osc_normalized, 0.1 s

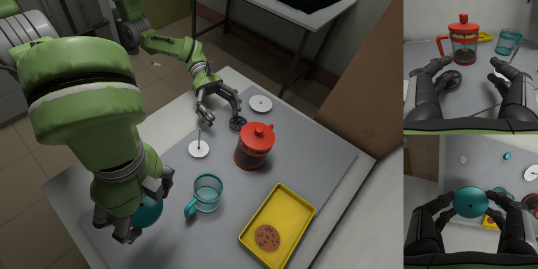R 671 -231 214, 0 0 -100, -26 97 0, 54, tips 19 -35 146, 18 35 147, -18 35 146, -18 -36 146. L 570 114 79, 91 -33 -24, -33 -94 0, 70, tips 18 43 147, 18 -43 146, -18 -43 147, -18 43 146. Base. Camera 825 -265 600, -39 44 -81, 71 70 4

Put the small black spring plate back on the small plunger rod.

[-0.002, 0.001, 0.001, 0.000, 0.000, 0.000, 0.37, 0.000, 0.000, 0.000, 0.000, 0.000, 0.000, 0.000, 0.000, 0.000, 0.000, 0.000, 0.000, 0.035, 0.076, -0.002, 0.000, 0.000, 0.066, -0.12, 0.000, 0.000, 0.000, 0.000, 0.000, 0.000, 0.000, 0.000, 0.000, 0.000, 0.000, 0.000, 0.000, 0.000, 0.000]
